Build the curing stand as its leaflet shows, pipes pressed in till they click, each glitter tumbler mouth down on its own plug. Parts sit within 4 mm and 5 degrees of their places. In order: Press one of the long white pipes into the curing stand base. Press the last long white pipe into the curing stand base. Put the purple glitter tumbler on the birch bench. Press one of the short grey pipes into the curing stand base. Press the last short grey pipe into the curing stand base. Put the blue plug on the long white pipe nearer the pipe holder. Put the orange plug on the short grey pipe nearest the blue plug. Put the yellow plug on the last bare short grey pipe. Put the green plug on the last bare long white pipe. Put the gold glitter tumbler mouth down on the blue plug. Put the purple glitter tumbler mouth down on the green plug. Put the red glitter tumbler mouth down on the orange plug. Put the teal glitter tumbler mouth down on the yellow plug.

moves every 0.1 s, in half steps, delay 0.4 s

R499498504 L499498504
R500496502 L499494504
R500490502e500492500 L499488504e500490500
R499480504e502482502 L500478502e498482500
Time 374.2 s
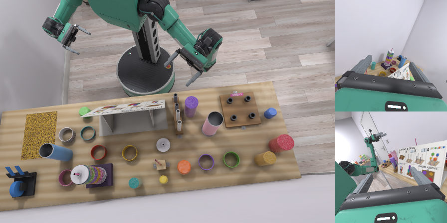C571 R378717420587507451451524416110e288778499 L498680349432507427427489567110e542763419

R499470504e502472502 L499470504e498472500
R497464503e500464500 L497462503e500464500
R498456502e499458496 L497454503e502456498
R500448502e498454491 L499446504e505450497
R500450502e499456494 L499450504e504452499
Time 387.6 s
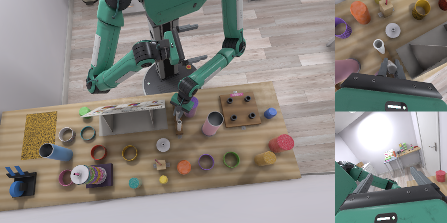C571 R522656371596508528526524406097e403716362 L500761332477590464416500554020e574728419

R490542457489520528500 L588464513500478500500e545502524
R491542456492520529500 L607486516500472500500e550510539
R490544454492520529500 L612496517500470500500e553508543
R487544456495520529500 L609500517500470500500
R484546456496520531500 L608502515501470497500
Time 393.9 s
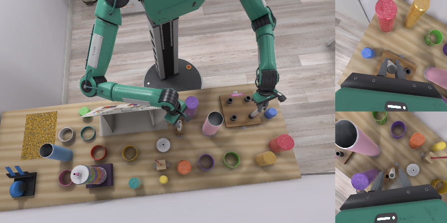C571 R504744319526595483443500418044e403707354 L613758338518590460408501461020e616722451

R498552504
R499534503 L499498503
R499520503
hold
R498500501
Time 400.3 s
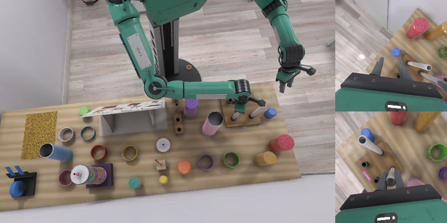C571 R585755338529595489467500406020e476700348 L639740361526590465420500440043e628715470

R496510500
R497518502
R498524501
R498526501
R496530500
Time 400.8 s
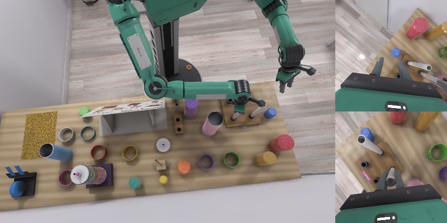C571 R585756338529595490467500406020e475700349 L639740361526590465420500440043e628715470

R497538499
R496544498
R496544498
hold
hold
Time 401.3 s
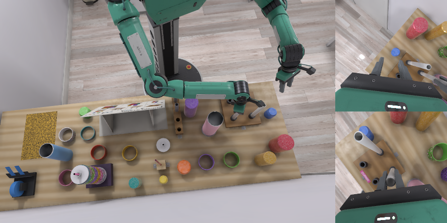C571 R585758339529595489467499406020e477701350 L639740361526590465420500440043e628714470

R496522500e496516509
R497504499500500500523
R498500501
R497498502 L497494502500500500500
hold
R495492503 L493496504
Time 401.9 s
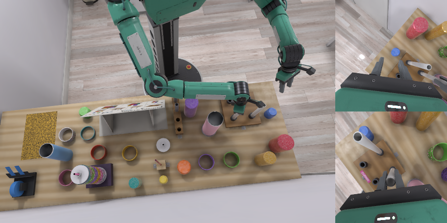C571 R585758338529595490467500406020e476702350 L639741361526590465420500440043e628715470

R497480502 L478498502500504500500
R497464499 L456502501500510500500
R497436499 L427504501500516500500
R492414498500502500500 L403504499500520500500
R475410487499506498500 L392504501500524500500
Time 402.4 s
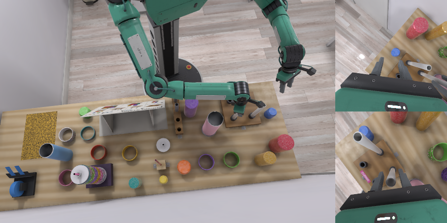C571 R585758338529595490467500406043e476702350 L638740361526590465419500441043e628715470

R455422474500512496500 L388506502503524501500
R435446463500518496500 L388506502503524501500
R421470453498522497500 L388504499500524500500e470526479
R416486449497524495500 L390506500500524500500
R414496450497526495500 L391506502500524500500
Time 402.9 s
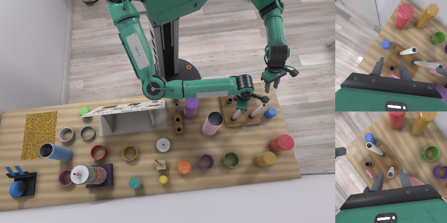C571 R582739336529595488464499407043e470694343 L616742361519590461410500456043e624719468

R413500448498526497500 L392506504501524502500
R414500450498524497500 L393506503501524502500
R413500448497524495500 L391506502500524500500
R413500448495524496500 L391504502500524500500
R412500446495526496500 L388504501501526502500e470510455
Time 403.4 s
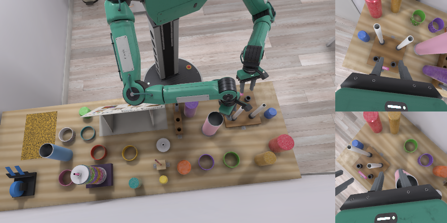C571 R560733322530593479444500417043e449695338 L585744360510590459402501478043e616725462

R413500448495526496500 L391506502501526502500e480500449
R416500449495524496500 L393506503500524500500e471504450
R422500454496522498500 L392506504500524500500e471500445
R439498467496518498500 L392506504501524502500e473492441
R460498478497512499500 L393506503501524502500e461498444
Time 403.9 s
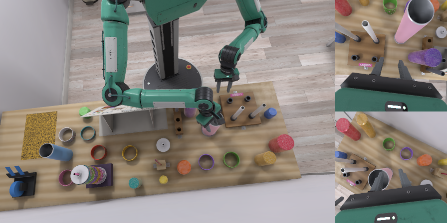C571 R539733309528591470427500431043e431696338 L557746360500591458400500499043e608729454

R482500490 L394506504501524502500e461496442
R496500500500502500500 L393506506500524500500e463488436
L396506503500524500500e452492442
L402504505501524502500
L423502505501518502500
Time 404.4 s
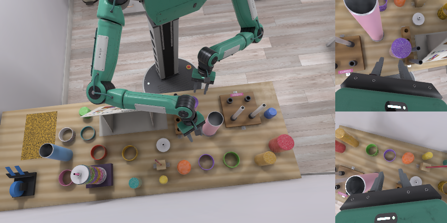C571 R520733297525589462416500446043e417695340 L527748360491591460403500522043e600729439

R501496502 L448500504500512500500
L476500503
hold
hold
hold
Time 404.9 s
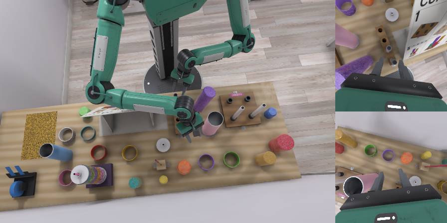C571 R519734297524589462415500447043e416695341 L499750361483592464410500543043e585728424

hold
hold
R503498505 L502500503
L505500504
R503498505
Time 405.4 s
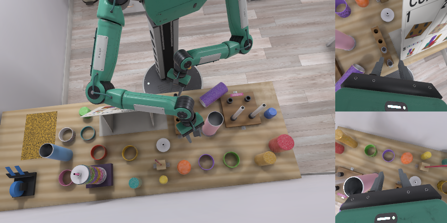C571 R520733297524589462415500447043e416695340 L497750361482591464411500545043e584728424

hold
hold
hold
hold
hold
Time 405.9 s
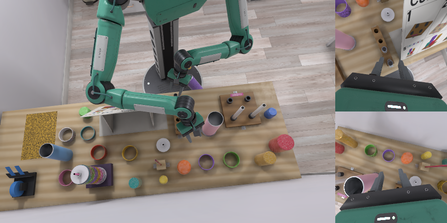C571 R520733297524589462415500447043e417695340 L497750361482591464411500545043e585728424

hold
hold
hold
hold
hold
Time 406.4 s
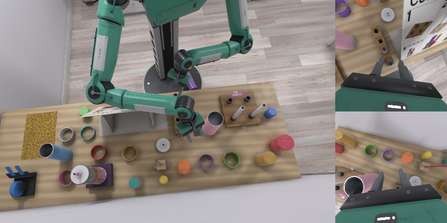C571 R520734297524589462415500447043e417695340 L497750361482591464411500545043e585728424

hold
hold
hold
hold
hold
